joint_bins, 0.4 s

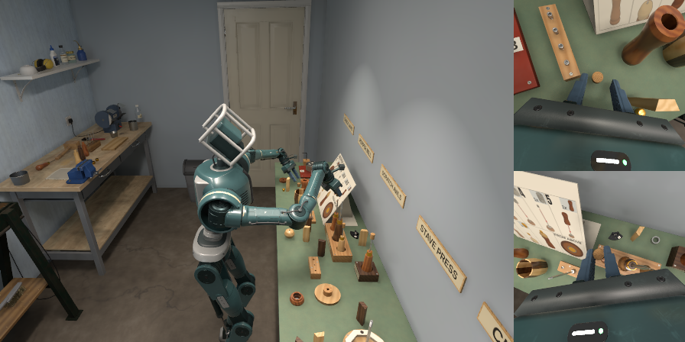R joints 82 -4 -66 70 -129 81 36, 584 127 264, 51 29 -81, 50 -87 0, 17. L joints 25 73 -29 38 -58 69 -86, 421 671 58, 54 -31 -78, -51 -86 -1, 42. Torso joints 461. Base. Camera 254 -1254 1076, -5 89 -45, 100 4 -2

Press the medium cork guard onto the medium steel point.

126 127 126 125 127 125 127 0 129 127 128 127 127 129 128 97 128 128 128 128
